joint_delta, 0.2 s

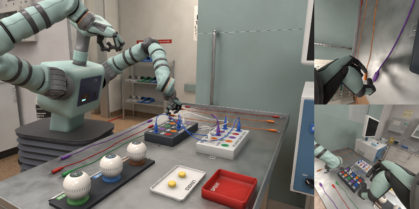R joints 112 113 -47 124 -83 89 -145, 380 -241 1191, 0 50 -87, 100 -1 0, 10, tips 14 23 90, 15 56 91, 5 36 63. L joints 134 26 -124 89 146 -110 150, 505 117 890, -37 27 -89, -59 -81 0, 10, tips 14 -23 90, 15 -56 92, 5 -36 62. Torso joints 156. Base. Camera 767 -1026 1194, -28 94 -21, 96 28 0

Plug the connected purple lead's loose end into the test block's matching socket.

R500500500500500500500499t500500500i500500500m500500500 L474475490471513484482500t500500500i500500500m500500500 B500500500
